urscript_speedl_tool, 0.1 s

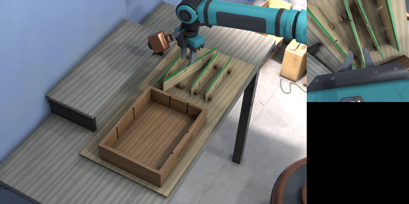R 126 1262 1460, 0 100 -1, 67 0 -74, 30. Camera 1374, 0 72 70, 100 0 0

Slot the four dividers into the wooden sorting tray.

speedl(in_tool([0.000, 0.000, 0.000, 0.00, 0.00, 0.00]), a=5)
rq_move(185)
